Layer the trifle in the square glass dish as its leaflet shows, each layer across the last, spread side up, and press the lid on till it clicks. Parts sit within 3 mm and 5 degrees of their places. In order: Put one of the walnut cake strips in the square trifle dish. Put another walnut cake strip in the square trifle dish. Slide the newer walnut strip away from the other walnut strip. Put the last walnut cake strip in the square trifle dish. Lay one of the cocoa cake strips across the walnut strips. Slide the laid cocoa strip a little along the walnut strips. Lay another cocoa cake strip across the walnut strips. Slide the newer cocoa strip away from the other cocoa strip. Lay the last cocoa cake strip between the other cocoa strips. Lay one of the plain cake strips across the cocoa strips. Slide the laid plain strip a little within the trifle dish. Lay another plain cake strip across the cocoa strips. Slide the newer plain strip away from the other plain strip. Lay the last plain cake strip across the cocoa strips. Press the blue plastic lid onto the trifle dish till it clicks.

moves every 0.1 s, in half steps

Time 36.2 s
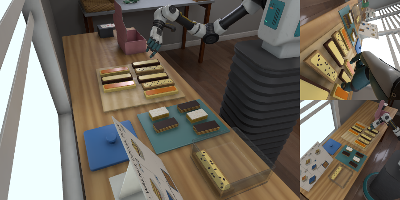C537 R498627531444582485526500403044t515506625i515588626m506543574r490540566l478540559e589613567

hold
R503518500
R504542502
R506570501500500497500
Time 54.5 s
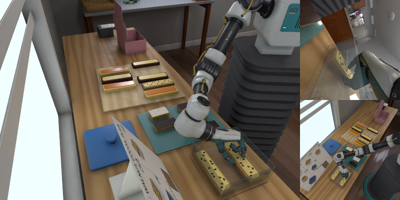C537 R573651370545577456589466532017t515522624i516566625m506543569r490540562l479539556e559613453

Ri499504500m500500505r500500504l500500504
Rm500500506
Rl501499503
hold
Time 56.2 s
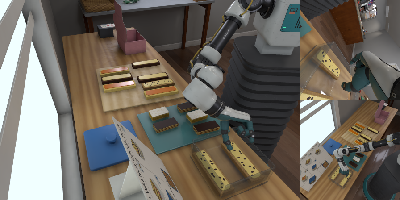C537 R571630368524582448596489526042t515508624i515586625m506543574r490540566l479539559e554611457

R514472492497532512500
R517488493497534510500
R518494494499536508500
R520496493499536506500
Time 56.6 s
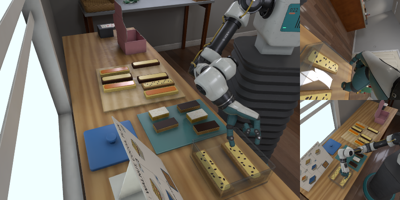C537 R573628366505582443600495502042t515508624i515586625m506543574r490540566l479539559e556616462

R518496491499536506500
R518496491499536506500
R517496493499534506500
R514498495499528506500
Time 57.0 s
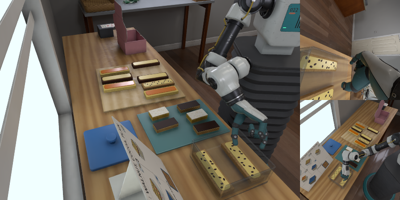C537 R575628365488582444597498478042t515508624i515586625m506543574r490540566l479539559e565622464

R510496497501520504500
hold
hold
hold
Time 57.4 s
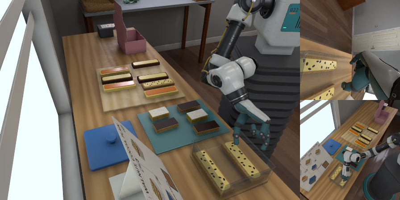C537 R576627364484582445596500471042t515508624i515586625m506543574r490540566l479539559e570624463

B500500498
R503498500 B499500492
B498500482
B497500471
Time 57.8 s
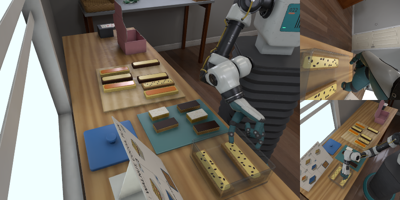C537 R571628367482582446595500468042t515508624i515586625m506543574r490540566l479539559e570624465

B496499462
B495499453
B494499445
B493500438
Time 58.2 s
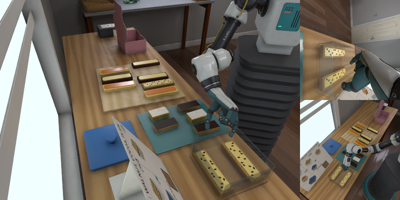C537 R553628382474582449589500454042t515508624i515586625m506543574r490540566l479539559e567624478

B493500433
B492500427
B491499423
B491499421
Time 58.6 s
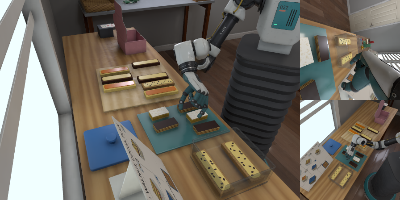C537 R533628409463582456577500436042t515508624i515586625m506543574r490540566l479539559e567624499

B491499418
B491500419
B491500419
B492500420
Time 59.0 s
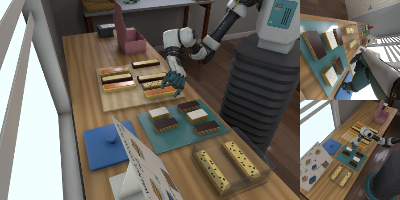C537 R517628443454582466559500419042t515508624i515586625m506543574r490540566l479539559e572624522

B492499425
B493499431
B493499436
B494500442
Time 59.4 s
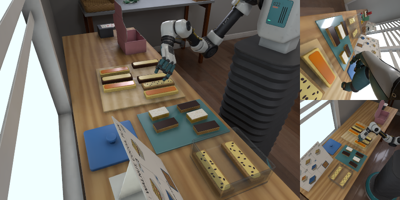C537 R510628474448582476541500409042t515508624i515586625m506543574r490540566l479539559e580624541

B495500451
B496500459
B496499468
B497499477
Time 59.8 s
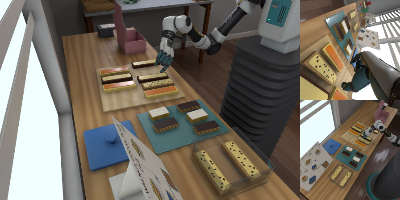C537 R510627491446582482531500405042t515508624i515586625m506543574r490540566l479539559e587624551

B499500487
hold
hold
hold
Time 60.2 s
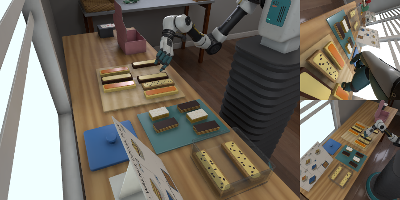C537 R509628494445582483529500404042t515508624i515586625m506543574r490540566l479539559e589624553

hold
hold
R504516499
R503540498502500499500
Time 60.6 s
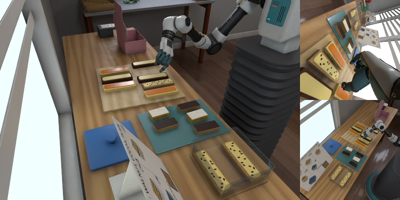C537 R509630494445582483529500404042t515508624i515586625m506543574r490540566l479539559e589624552

R504566495500500497500
R502576493
R503570498
R502552499
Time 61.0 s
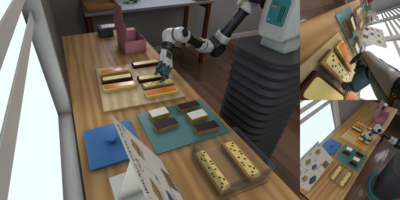C537 R509645493447583483529500404042t515508624i515586625m506543574r490540566l479539559e594627551

R502526499
hold
R504498499
hold
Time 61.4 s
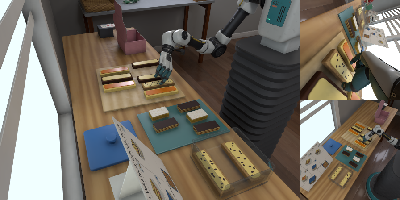C537 R510647493446583483529500404042t515508624i515586625m506543574r490540566l479539559e596628551

hold
R500510497502500499500t500506500i500494500
R500522497
R500520497i500494500
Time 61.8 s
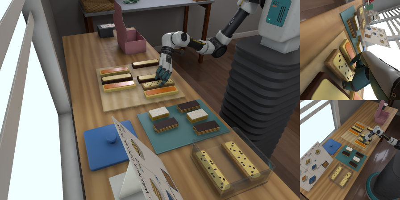C537 R510650493447583484529500404035t515513624i515581625m506543574r490540566l479539559e596628550

R502510499t500504500i500495500
Ri500500501
Rt500501500i500498500
Rt501503500i501495500m500500497r500500498l500501498
Rt501502500r500500497l500500498
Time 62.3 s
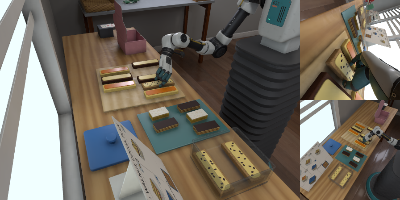C537 R509651493447583484529500404033t515514624i515579625m506543573r490540565l479539558e597628550

Rt501504500i500494500m500500497r500500497l500500497
Rm500500497r500500497l500500498
Rm500500497l500501498
R502494499r500501498
R502476499l500501499
R501452502m500500499
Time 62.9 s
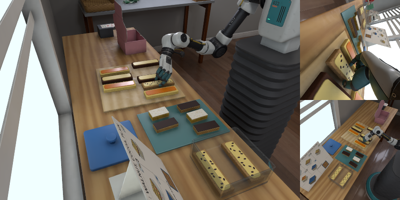C537 R510650493447583484529500404032t515514625i515578626m506543569r490541561l478540555e596628550

R498420507500496500500t500506499i501495499
R491402519500490500500
R475408543500480500500
R462430570502470499500
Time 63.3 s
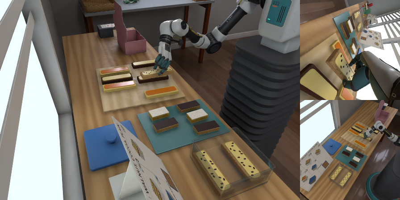C537 R507633497448583480536500407030t515515624i515577625m506543568r490541561l478540555e587622557

R452456587502464499500
R450474591500460500500
R449488590500460500500
R453492584500462500500
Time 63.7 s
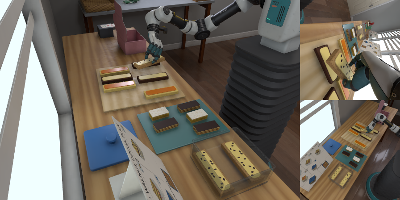C537 R497628515455583468559501419030t515516624i515577625m506543568r490541561l478540555e574607570

R463496567500470500500
R476496548500478500500
R489496523
hold
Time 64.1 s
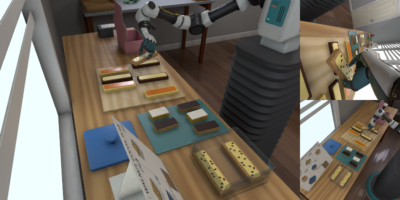C537 R491628525461583460572500430029t515516624i515577625m506543568r490541561l478540555e567599569

hold
R504496499500500500500
hold
hold
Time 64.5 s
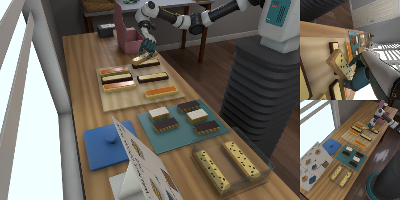C537 R491628525461583460572500430029t515516624i515577625m506543568r490541561l478540555e567599569

B500500502
B500500508
B500500516
B500500526
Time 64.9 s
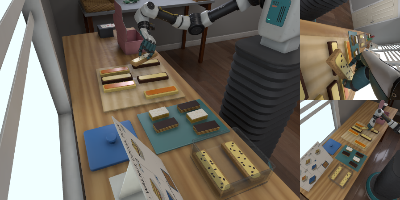C537 R490628521462583460573500432029t515516624i515577625m506543568r490541561l478540555e565599566

B500500534
B500500542
B500500550
B500500558
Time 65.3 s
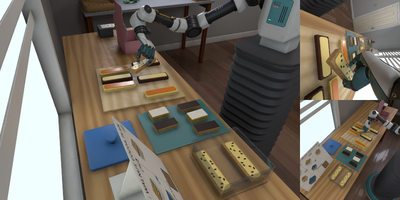C537 R489628501468583455581500441029t515516624i515576625m506543568r490541561l478540555e558599555

B500500564
B500500569
B500500574
B500500577
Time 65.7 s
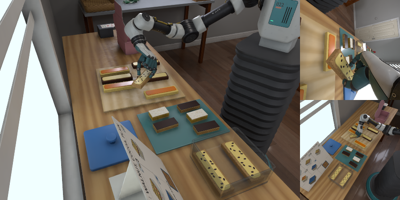C537 R492628473476583450590500457029t515516624i515576625m506543568r490541561l478540555e549599535

B500500581
B500500582
B500500582
B500500581
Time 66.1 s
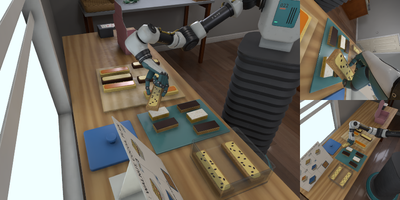C537 R506628430490583446598500482029t515516624i515576625m506543568r490541561l478540555e545599508

B500500582
B500500579
B500500576
B500500572
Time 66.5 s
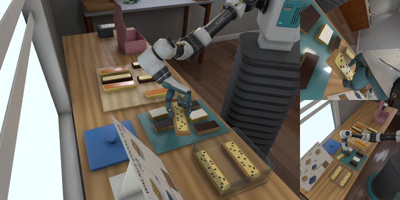C537 R528628397503583445600500506029t515516624i515576625m506543568r490541561l478540555e547599482

B500500567
B500500560
B500500554
B500500547
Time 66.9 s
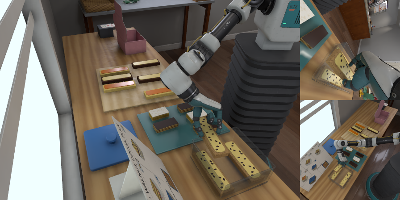C537 R550628376513583447597500525029t515516624i515576625m506543568r490541561l478540555e552599463

B500500540
B500500531
B500500521
B500500513
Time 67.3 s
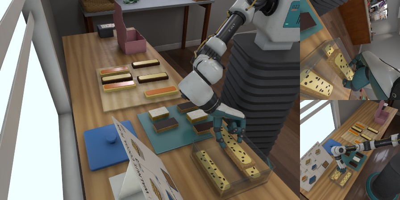C537 R563628366519583448594500534029t515516624i515576625m506543568r490541561l478540555e557599453

hold
hold
hold
hold
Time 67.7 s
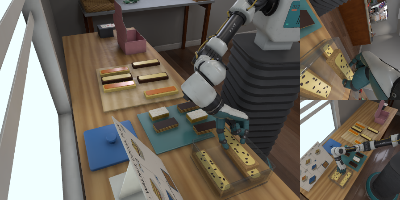C537 R564628365519583448594500535029t515516624i515576625m506543568r490541561l478540555e557599453

hold
R501514504500502497500
R499532506501502494500
R499556506
